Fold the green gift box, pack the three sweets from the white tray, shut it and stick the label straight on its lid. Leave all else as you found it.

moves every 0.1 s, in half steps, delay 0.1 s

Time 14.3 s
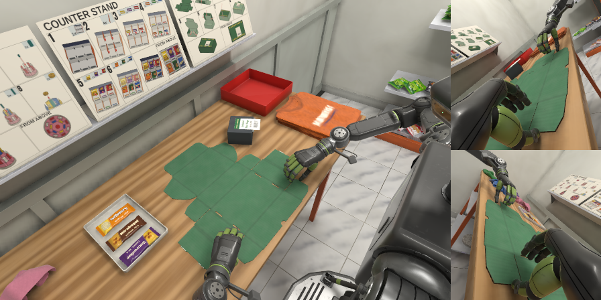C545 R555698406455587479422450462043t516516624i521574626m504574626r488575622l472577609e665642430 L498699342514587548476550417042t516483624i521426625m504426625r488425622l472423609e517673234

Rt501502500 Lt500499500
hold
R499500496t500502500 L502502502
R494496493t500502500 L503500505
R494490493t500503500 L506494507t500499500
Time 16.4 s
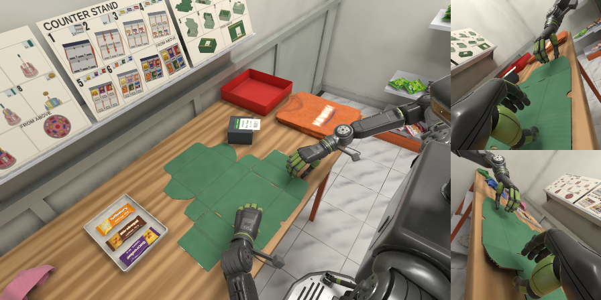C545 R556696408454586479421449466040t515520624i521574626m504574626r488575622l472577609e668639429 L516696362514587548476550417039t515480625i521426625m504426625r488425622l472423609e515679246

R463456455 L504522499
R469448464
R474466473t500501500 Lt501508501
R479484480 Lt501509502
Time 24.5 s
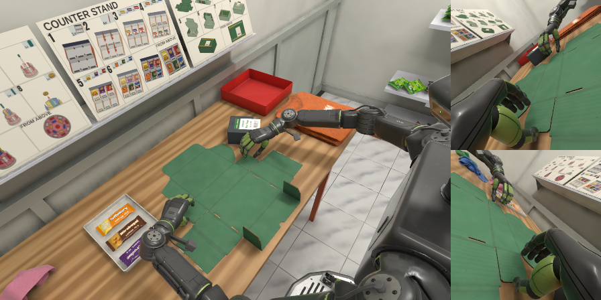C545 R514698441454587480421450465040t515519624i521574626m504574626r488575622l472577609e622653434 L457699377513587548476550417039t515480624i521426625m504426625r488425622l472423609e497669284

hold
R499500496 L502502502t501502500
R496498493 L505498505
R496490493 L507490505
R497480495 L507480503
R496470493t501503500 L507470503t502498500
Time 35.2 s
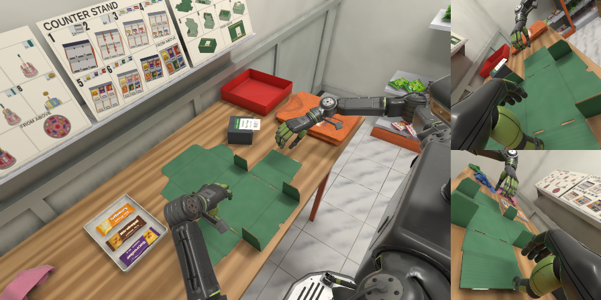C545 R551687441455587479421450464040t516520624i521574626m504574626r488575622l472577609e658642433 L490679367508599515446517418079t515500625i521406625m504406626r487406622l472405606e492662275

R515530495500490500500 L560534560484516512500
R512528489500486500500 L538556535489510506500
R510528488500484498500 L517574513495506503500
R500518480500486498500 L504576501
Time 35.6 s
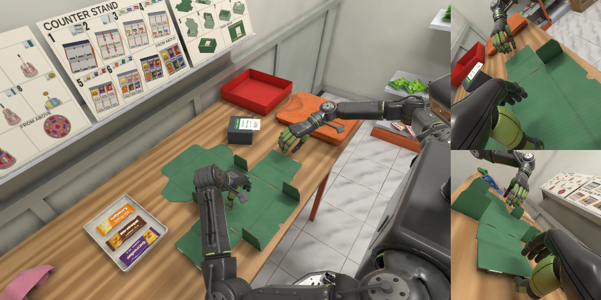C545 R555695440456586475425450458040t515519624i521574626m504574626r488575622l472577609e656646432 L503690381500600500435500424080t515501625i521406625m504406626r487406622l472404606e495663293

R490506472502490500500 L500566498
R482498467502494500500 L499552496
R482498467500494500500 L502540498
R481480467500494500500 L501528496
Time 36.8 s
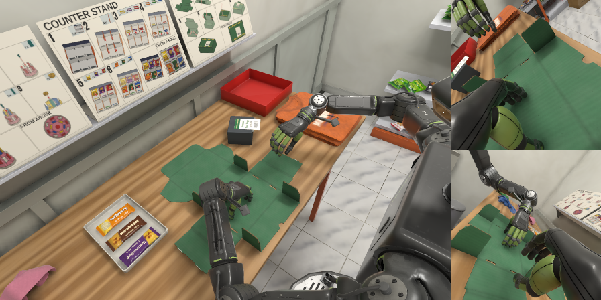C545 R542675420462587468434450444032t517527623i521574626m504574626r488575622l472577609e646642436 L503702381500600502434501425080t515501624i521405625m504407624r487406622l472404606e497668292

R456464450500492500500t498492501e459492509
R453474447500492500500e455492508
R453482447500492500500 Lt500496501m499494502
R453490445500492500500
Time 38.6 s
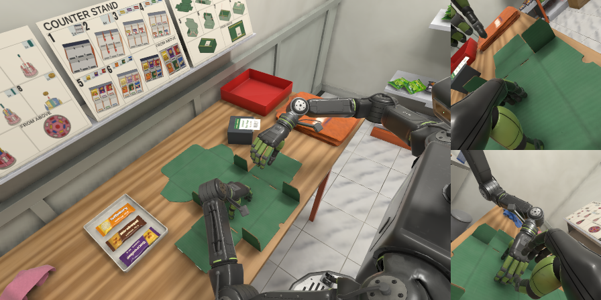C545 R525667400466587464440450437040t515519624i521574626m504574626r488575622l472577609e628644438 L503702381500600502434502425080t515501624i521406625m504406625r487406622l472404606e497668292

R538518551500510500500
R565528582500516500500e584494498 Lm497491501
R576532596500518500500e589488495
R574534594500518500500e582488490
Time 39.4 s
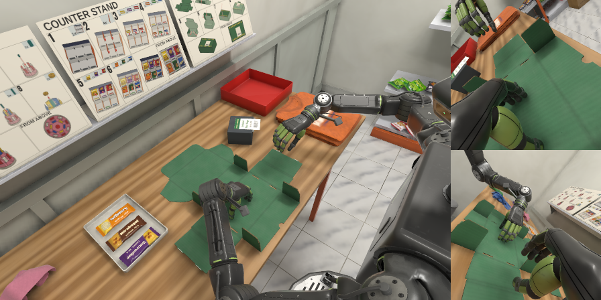C545 R550681432458586472428449452040t515519624i521574626m504574626r488575622l472577609e656642434 L503702381500600502434501425079t515501625i521406625m504406625r487406622l472404606e497668292

R523590532502508498500
R504576509 Lm497489501
R489542488500498500500
R480512474500494500500e486504503
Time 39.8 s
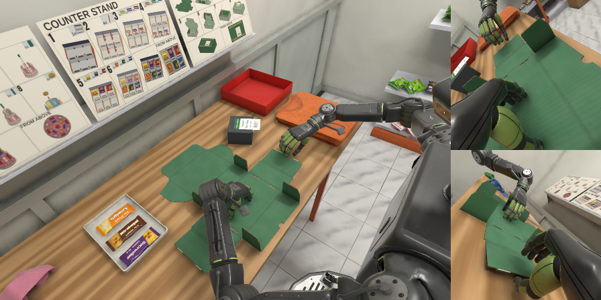C545 R555697438457586475426450456040t515519624i521574626m504574626r488575622l472577609e656647432 L503702381500600502434501425079t515501625i521406625m504406625r487406622l472404606e497668292

R479502468502492498500 Lt501496500
R477494468500494498500
R475470469498494500500
R476444473500494500500
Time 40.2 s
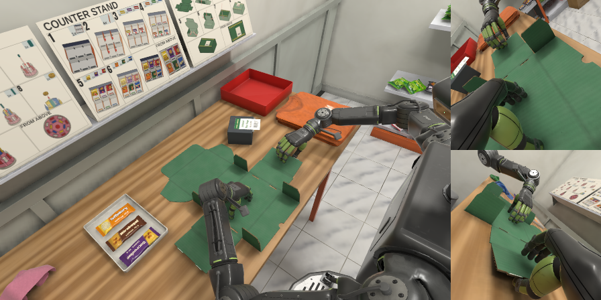C545 R550697431458587472428450452041t515519624i521574626m504574626r488575622l472577609e653648433 L503702381500600502434502425080t515501624i521406625m504406625r487406622l472404606e497668292

R476434477500494500500 Lm497488501
R476434477500492500500
R474438473500492500500t500501500
R468440468498492500500e478482511
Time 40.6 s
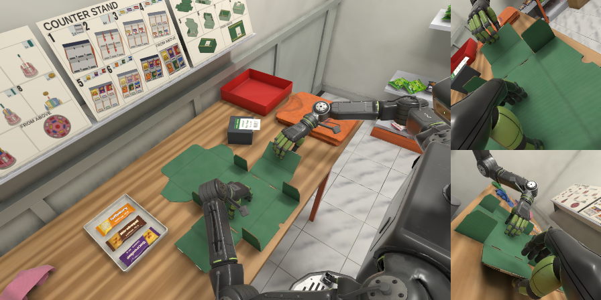C545 R546683425460587471431450448042t515518625i521574626m504574626r488575622l472577609e651644435 L503702381500600502434502425079t515501624i521406625m504406625r487406622l472404606e497668292

R465446461498492500500t500502500
R460454458500492500500t500503500 Lm498488500
R457464454500492500500 Lt501497501
R454470451500492500500
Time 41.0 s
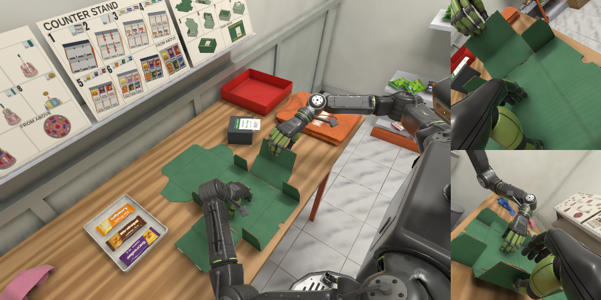C545 R540673417462587468434450444042t515518625i521574626m504574626r488575622l472577609e646642437 L503702381500600502434502425079t515500624i521406625m504406625r487406622l472404606e497668292

R452478449498492500500t500503500
R450488448498492500500t500503499e446502504
R449496446500492500500 Lm498491501
R457500452500492500500 Lt500497500
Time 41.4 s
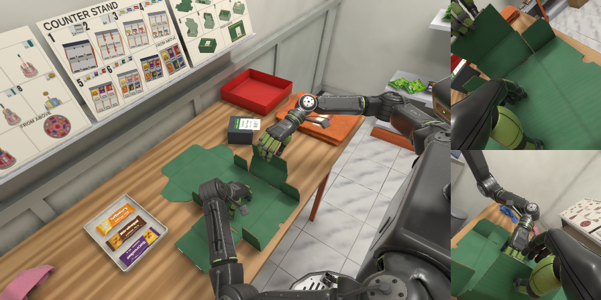C545 R528668404464587465438450440039t515520624i521574626m504574626r488575622l472577609e631643438 L503702381499600502434501425081t516501625i521406625m504403625r487406622l472404606e497667292

R476502473 Lm498492501
Rt500501500
Lt499497501m498493502
hold
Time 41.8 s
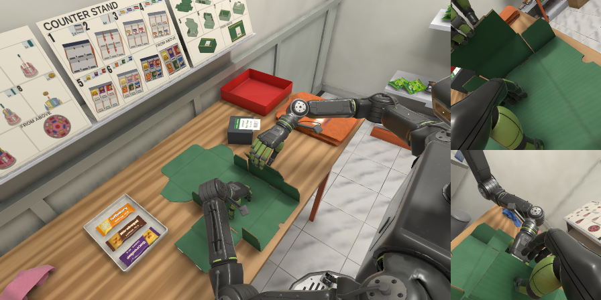C545 R524668399465587464439450438039t515520624i521574626m504574626r488575622l472577609e628643438 L503702381500600502434501425081t516501624i521406625m504403625r487406622l472404606e497667292

Rt501500500 Lm498494502
R511500504502500500500t500499500
R551500515509502494500 Lt500495500i500502500m500499500
R587502516518504490500 Lt500491501i500505501m500502500
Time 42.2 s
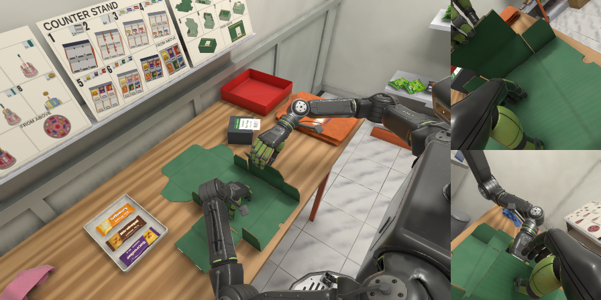C545 R525668399465587465440450438039t515520624i521574626m504574626r488575622l472577609e629643438 L503702381500600502434502425081t516501625i521406625m504404626r487406622l472404606e497668292

R598508491528504490500 Lt500486501i500507501m500504500
R588518464541504489500 Lt499487501i500504501
R560530448548504487500e529458502 Lt499489500i500503500
R531540444548506487500 Lt500491501i500502500m500502501
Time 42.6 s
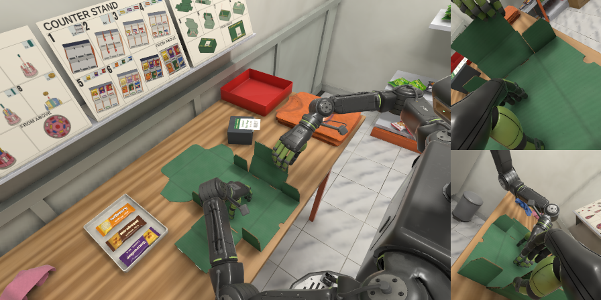C545 R547672397472596491433474430040t515519624i521574626m504574626r488575622l472577609e647633438 L503702382500600502434501425079t515501625i521408626m504405625r487406622l472404606e497668292

R499552457542506487500 Lt500492501
R481560471530506489500 Lt500494501i500501500
R485562487515504495500 Lt500495500i501500500
R498560498506502499500t500508501i500494500m500494500r500495500l500495500 Lt500496500i500499500m500501500
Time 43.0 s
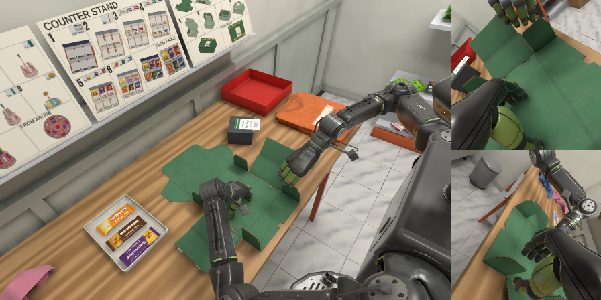C545 R548684390480596518429499429040t515519624i521574626m504574626r488575622l472577609e637636439 L503702382500600502434501425079t516501625i521408626m504405625r487406622l472404606e497668292

R504546507t500510501 Lt499497500
R506528509t500504500i500494500m500494500r500495500l500495500
R503512505t500506500i500494500m500494500r500495500l500495500 Lt499498501
Rt500505500i500494500m500494500r500495500l500495500 Li500498500
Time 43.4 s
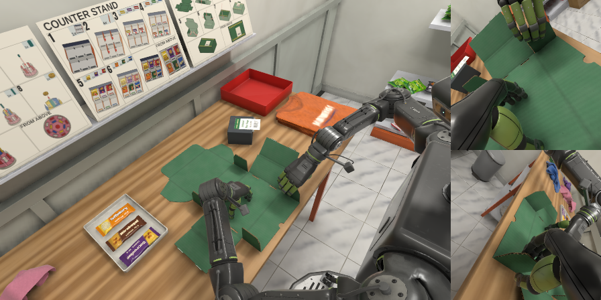C545 R549692391480596520429500430026t515527625i521568626m504568626r488570622l472572609e638639439 L503702382500600502434501425080t516501624i521408626m504405625r487406622l472404606e497668292

Rt500505500i500494500m500494500r500495500l500495500 Lm500501501
Rt500506500i500494500m500494500r500495500l500495500
Rt500506500i500494500m500494500r500495500l500495500 Li500499500
Rt500505500i500493500m500494500r500495500l500495500 Lt500496500m500502501
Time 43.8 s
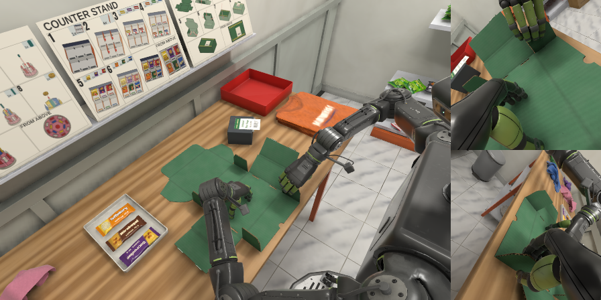C545 R549693391480596520429500430011t515534625i521560626m504560626r488563622l472565609e638639438 L503702382500600502434501425079t516501625i521408626m504405625r487406622l472404606e497668292

Rt500506499i500493499m500494499r500494500l500495500 Lt500495500i501500500
Rt500506499i500493499m500494499r500494500l501495500
Rt500504500m500495500r500494500l501495500 Lt499496500i500499500
Rt501507498i500497499m500499499r500492500l500491500 Lt499497501
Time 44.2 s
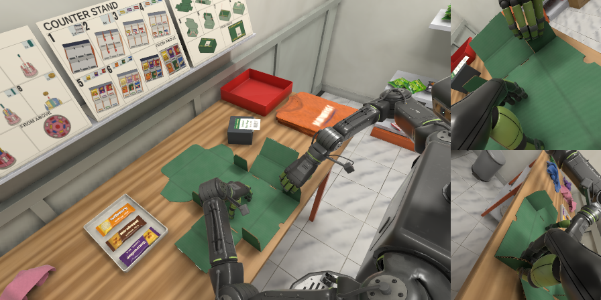C545 R549693391480596520429500430001t515538625i521554626m504554626r488557622l472559609e638639438 L503702382500600502434501425080t516501624i521408626m504405625r487406622l472404606e497668292

Rt502515494i499493497m500497498
Rt503523489i499490495m500496496r500496498 Lm500501501
R498500500t502522490r501494497 Lt500498500i500498500
Rt503523491i499490496m501495498l501498500 Lt499497500
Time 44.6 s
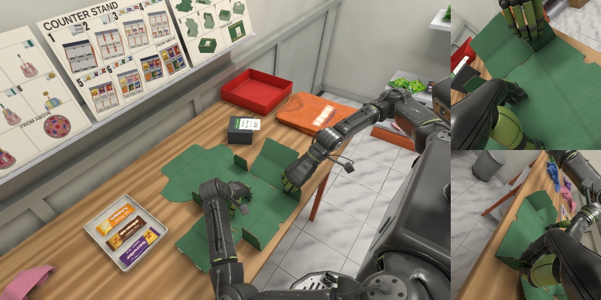C545 R549693391480596520429500430000t515539624i521552625m504553625r487553622l472551609e638639438 L503702382500600502434501425079t516501625i521408626m504405625r487406622l472404606e497668292

Rr501495498 Li500499500
hold
Li500498500
hold
Lt499498501
hold
Lt499498500
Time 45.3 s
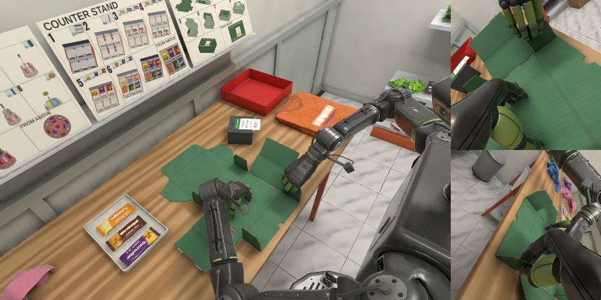C545 R549693391480596520429500430000t515539625i521551625m505553625r487552622l472550610e638639438 L503702382500600502434501425079t516501625i521408626m504405625r487406622l472404606e497668292

R498498498 Lt499496500i500499500
Lt500492500i500501500m500503500
Lt500493501
Lt500494501i501500500m500502501
Lt499496501i500499500
R491496504490500490500 Lt499497500m500501501
R482488512476502477500
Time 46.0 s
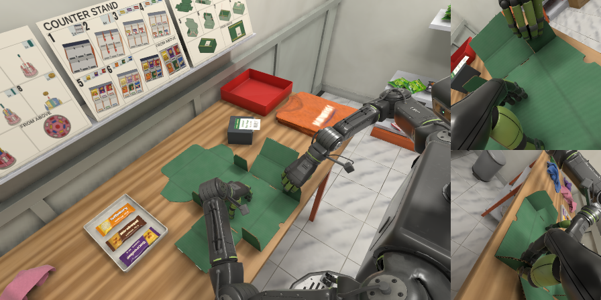C545 R549693391481596519429500429000t515539625i521551625m505553625r487552622l472550610e637638439 L503702382500600502434501425080t516501624i521408626m504405625r487406622l472404606e497668292

R476484520468502468500m500497498l500499499 Li500498500
R471486525461502464500 Lt500498501
R467488528461502462500
R466492530461502462500
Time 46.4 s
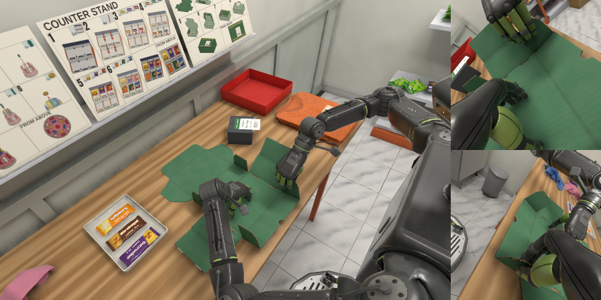C545 R546690394503600497429500430000t515539625i521551625m504553625r487552622l472549609e630637439 L503702382500600502434501424080t515501624i521408626m504405625r487406622l472404606e497668292

R462496531469502470500 L500528492496500499500
R460500533480502482500e447504491 Lt500496500i500499500
R460506533490502490500t501523490i499491496m500497499r501494497l502499500 Lt500493500i500501500m500502500
R462512533
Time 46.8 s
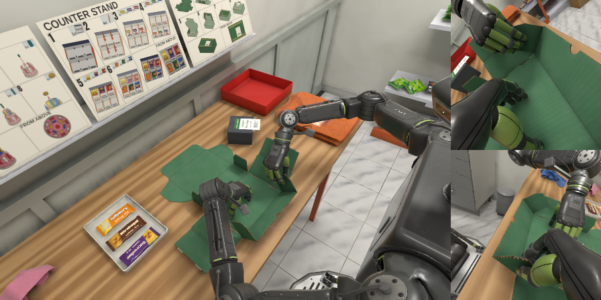C545 R539690399526593473429499429000t517539625i521551625m504553625r487553623l471549609e615640437 L503702382500600502435501424080t515501625i520408626m504405625r487406622l472404606e497668292

R464522532 Lt500495500i501500500
R466532532t499520492i500491497 Lt500496501m500502501
R474526522t499509497i500496498m500498499r501497499 Lt500497501i501500500
R488514511t500499500i500500499m500501500r500501500l500501500 Li501499500
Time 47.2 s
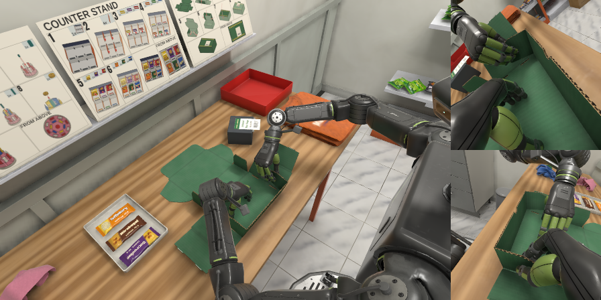C545 R533693405527592472429499429000t517540624i520552625m504553625r487553622l473548609e609642435 L503702382500600502435501424080t515501624i520408625m504405624r487406622l472404606e497668292

Rt499497500i499502500m500503500r500503500l500503500 Lt500498500m500501501
Rt499496500i500504500m500505500r500504500l499505500
R498502500t498491500i500511501m500509500r500511500l499513500
Rt498493500i501509500r501507499
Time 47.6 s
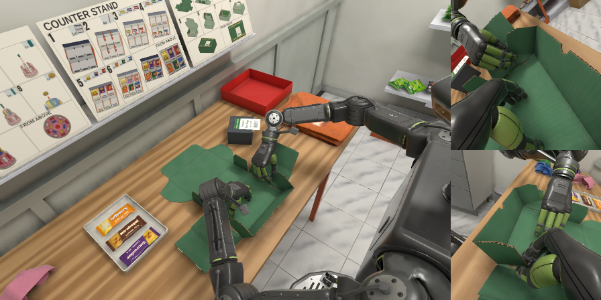C545 R531695406526593473429499430004t517536625i520554625m504556625r487555622l473551609e608642435 L503702382500600502435501424080t515501624i521408625m504405624r487406622l472404606e497668292

Rt498496500r500506499 Li500498500
Rl501506500
hold
hold
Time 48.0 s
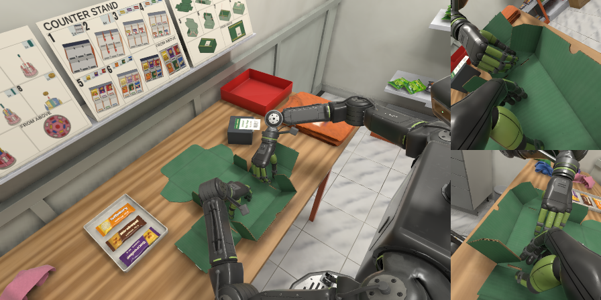C545 R531695406526593473429500430019t515530625i521563625m504563625r487564621l472564609e608642435 L503702382500600502435501424080t515501624i521408625m504405624r487406622l472404606e497668292

Rl500501500
hold
Lt500499501
hold
R500498500t500498500i500502500m500502500r500502500l500502500
R500464500508500507500t500489500i500511500m500511500r500510500l500511500
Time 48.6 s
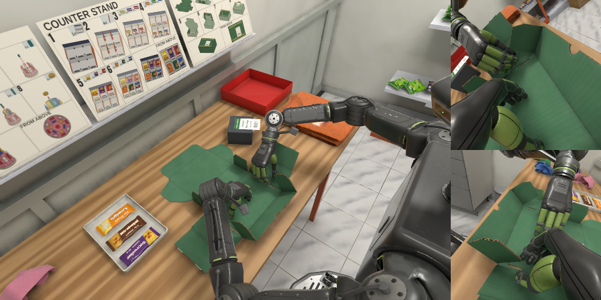C545 R531695406526593473429500430020t515529625i521564625m504564625r487564621l473566609e608642435 L503702382500600502435501424080t515501625i521408625m504405625r487406622l472404606e497667292

R500418500516498515500r500510500
R490408508518498518500e514450515 Lt499498500
R474426520518496517500e495454507 Lt499497500i500499500
R451460537516496515500
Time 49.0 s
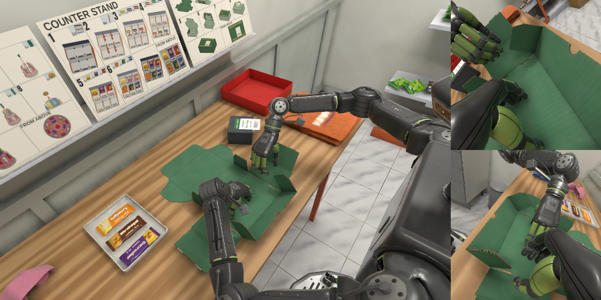C545 R528679409515598486430500429040t515519625i521574625m504574625r487574621l473577609e611633437 L503702382500600502435501424080t515501624i520408625m504405625r487406622l472404606e497668292

R428488553513494513500 Lt500498500i501498500
R418504563513494513500
R414510566513494513500
R425518558511494512500
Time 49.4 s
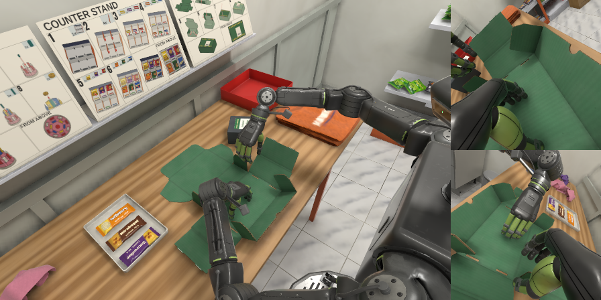C545 R511678423505600495433500426041t515519625i521574625m504574625r487574621l473577609e596632432 L503702382500600502435501424080t516501624i521408625m504405625r487406622l472404606e497668292

R441528546510496510500
R466542530508498507500
R487556513t500504500i500498500m500497500r501498500l500497500e482518482
R501552506t500507500i500490500m500495500r501495500l500494500
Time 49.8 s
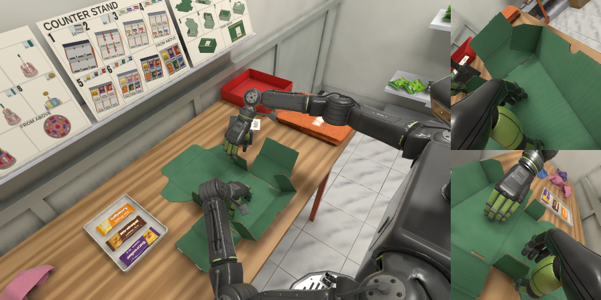C545 R502687430500600500435500424039t515520625i521574625m504574625r487574621l473576609e585635425 L503702382500600502435501424080t516501624i521408625m504405625r487406622l472404606e497668292

R508538508m500495500r500495500
R506520507t500506500i500495500m500495500r500495500l500495500
R502506502t500505500i500498500m500495500r500495500l500495500
Rt500504499i500498500m500499500r500496500
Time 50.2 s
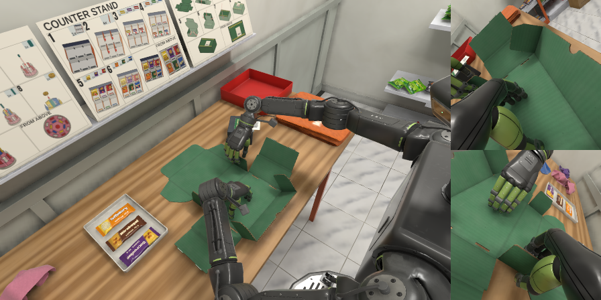C545 R503692431500600500435500424024t515528625i521565625m504567625r488567621l472569609e586637425 L503702382500600502435501424080t516501624i521408625m504405625r487406622l472404606e497668292

Rt500501500i500499500m500499500
Rt500504500i500495500m500495500r500495500l500495500
Ri500495500
Rt500505500i500495500m500495500r500495500l500495500
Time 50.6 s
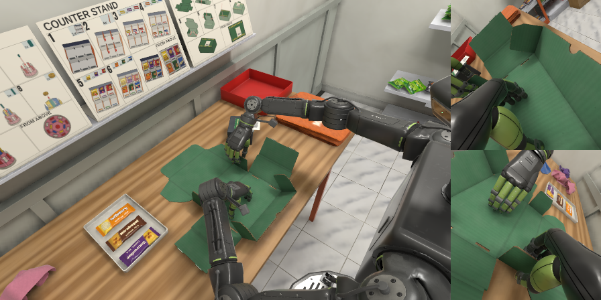C545 R503692431500600500435500424017t515531625i521562625m504564626r488563622l472564609e586637425 L503702382500600502435501424080t516501624i521408625m504405625r487406622l472404606e497668292

Rt500505500i500495500m500495500r500495500l500495500
Rt500505500i500495500m500495500r500495500l500495500
Rt500505500i500494500m500494500r500495500l500495500
Rt500505500i500494500m500494500r500495500l500495500
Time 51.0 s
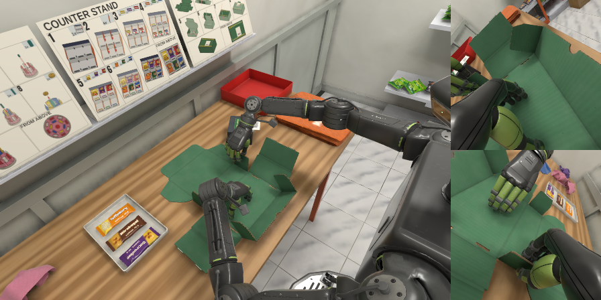C545 R503692431500600500435500424005t515537625i521556626m504557626r488557622l472558609e586637425 L503702382500600502435501424080t516501624i521408625m504405625r487406622l472404606e497668292

Rt500505500m500494500r500495500l500495500
Rt500507497i500496498m500499499r500494500l501495500
R500500500t502517493i499492496m500498497
Rt503526488i499488494m500496496r501496498
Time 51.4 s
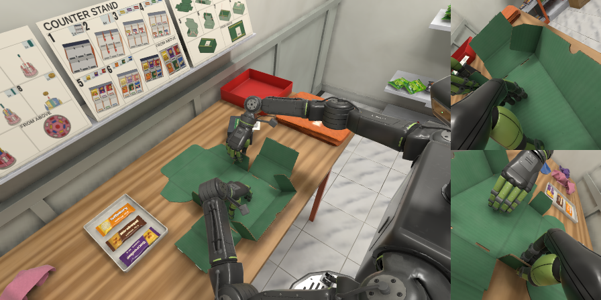C545 R503692431500600500435500424000t515538625i521553626m504554626r487552622l472552609e586637425 L503702382500600502435501424080t516501624i521408625m504405625r487406622l472404606e497668292

Rt503526488m500495497r501495498l500499500
Ri499487494r501494497
Rr501495498
hold
R502498500
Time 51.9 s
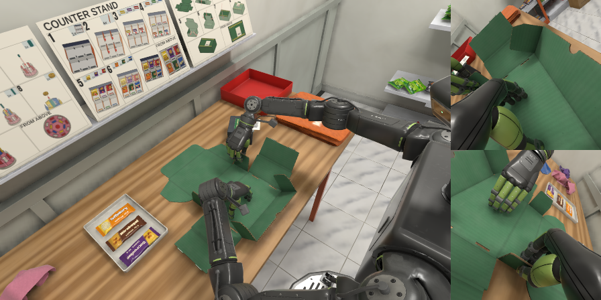C545 R503692431500600500435500424000t516540624i523552625m504553624r488552622l472551609e586637425 L503702382500600502435501424080t516501624i521408625m504405625r487406622l472404606e497668292

hold
hold
R509492496510500510500
R518488488521500522500
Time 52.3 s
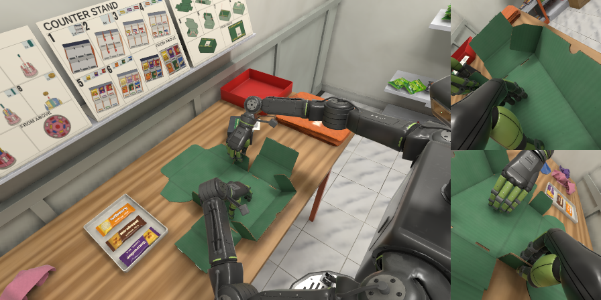C545 R503692431499600501435500424000t516540624i523552625m504553624r488552622l472551609e586637425 L503702382500600502435501424080t516501624i521408625m504405625r487406622l472404606e497668292

R523486483525500531500
R526488480528500535500m501496499r501494497
R528490477532500536500e593492533
R529492473533500538500
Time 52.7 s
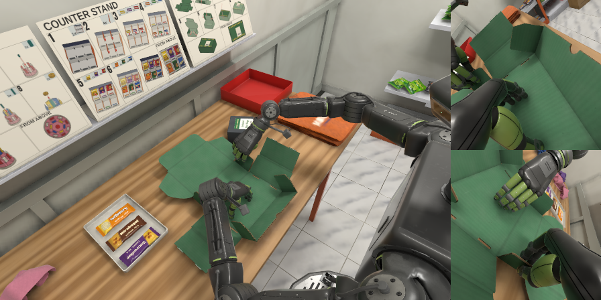C545 R507690428475594522435501424000t516540624i523553625m504553625r488552622l472551609e605639435 L503702382500600502434501425080t515501624i521408625m505405625r487406622l472404606e497668292

R530496469526500533500
R532500468520500524500
R533506466513498513500
R535512466506498507500
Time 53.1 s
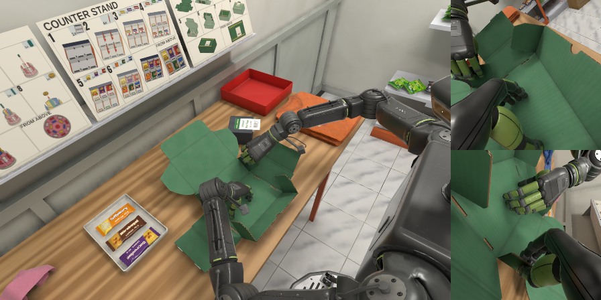C545 R513689423455580540435501424000t514540624i523552625m505553625r488551622l472551609e622638439 L504702382500600501434501425080t515501624i522408625m505404624r487406622l472404606e497668292

R534518468
R532524470t506526488i497487494r500496498
R527530474t508526488
R522530481t510526489r501494497
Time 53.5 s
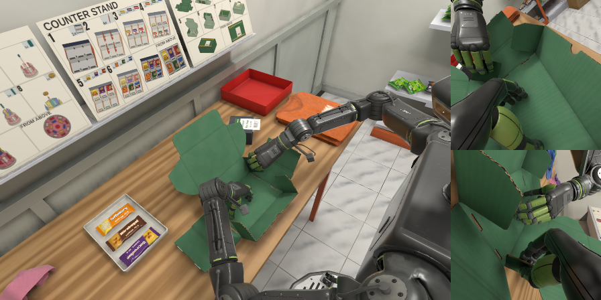C545 R519691418452578541435500424000t511540624i522552625m505553625r487553622l472551609e628641438 L504702382500600502434501425080t515501624i522408625m505404625r487406622l472404606e497668292

R514524489
hold
Rt511525489r501495497
hold
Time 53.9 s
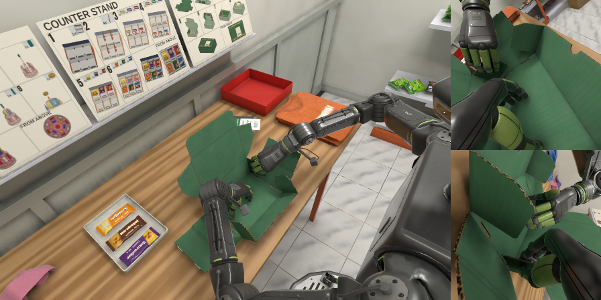C545 R520692416452578540435500424000t512540624i522552625m505553625r488553621l472551609e629642438 L504702382500600502434501425080t515501624i521408625m505404625r487406622l472404606e497668292

hold
R502514500r500496498
hold
R504514499t511525488r500497499
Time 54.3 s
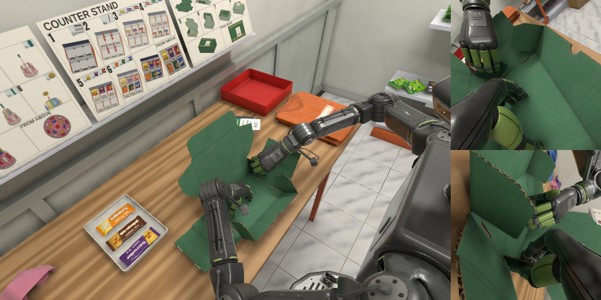C545 R520693416453578540435500424000t513540624i522552625m505553625r488553621l472551609e629642438 L504702382500600502434501425080t515501624i521408625m505404625r487406622l472404606e497668292

R505518497
R507520496
R507520496 L497526495l500502501
L498508490496500501500t500500501i500498500m499501501r500499500l500501501
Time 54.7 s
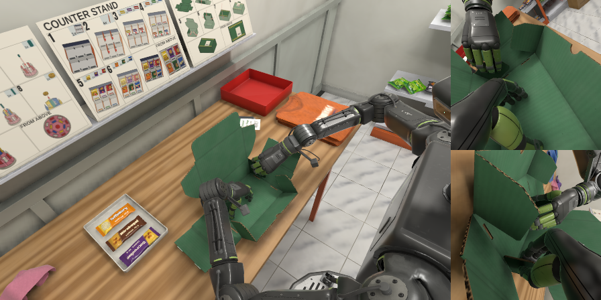C545 R521693415452578541435500424000t514540624i522552625m505554625r487554621l472551609e629642438 L504702382500600502434501425080t515501624i521408625m505404625r487406622l472405606e497668292

Rt511525489i497486494l501499500 L501482487496504501500t500502501i500496500m499499501r500497500l501500500
R506514501499502496500 L504442489t500504500i500496500m500499501r500496500l500496499
R506514501l503498499 L503404495i500497500l500496498
Ri501486494 L504396491502500500500e474456504
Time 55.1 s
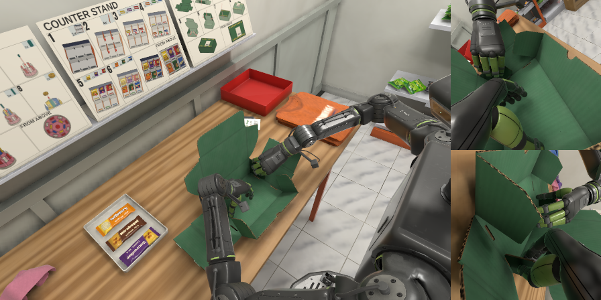C545 R521694415453578541435500424000t516541624i517553625m505553625r488552620l472550609e630643438 L504691380499600500433500426086t514504625i521403625m504402626r487402622l473404607e495663292

L503400485503500497500
L497422468509500496500
L493448448517500494500
Rt507523489l501500500 L489478424525500492500
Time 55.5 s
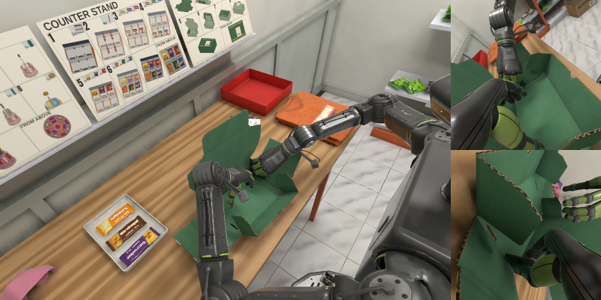C545 R522694415453578540435500424000t517541624i518554625m505553625r488552620l473550609e630643438 L503674373502600508433507426087t514504624i521402625m504402626r487402622l473403606e491659286

L488502406531500491500
L488514398533500491500
L488516398535500490500
L488516400534500488500
